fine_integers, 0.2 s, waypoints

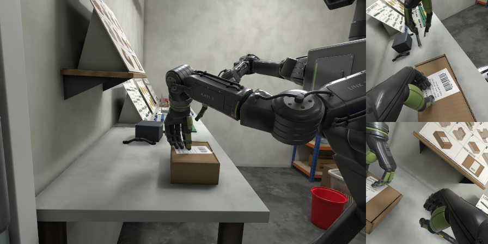R 489 -226 994, 28 9 -96, 96 5 28, 26, tips 15 26 125, 21 68 125, 4 67 125, -13 68 122, -27 69 110. L 526 -15 935, -20 14 -97, -20 96 18, 23, tips 15 -28 124, 21 -67 125, 4 -65 125, -13 -67 121, -27 -69 109. Base. Camera 592 681 1144, -7 -98 -19, -100 6 5
48921,-22558,99385,20302,21700,3868,2645,1489,2610,12460,2078,6775,12502,411,6734,12474,-1258,6803,12153,-2740,6935,10956,52591,-1465,93473,3302,-29241,-2371,2313,1522,-2765,12403,2103,-6651,12518,367,-6504,12473,-1257,-6691,12117,-2723,-6931,10897,0,0,0

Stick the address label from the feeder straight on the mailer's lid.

48996,-22572,99452,20176,21742,3840,2675,1457,2581,12463,2080,6762,12500,414,6737,12471,-1285,6722,12146,-2746,6948,10958,51190,-2108,93053,3352,-29218,-2421,2705,1535,-2755,12404,2102,-6522,12493,328,-7477,12768,-1298,-6837,12189,-2727,-6914,10895,73,-53,-2
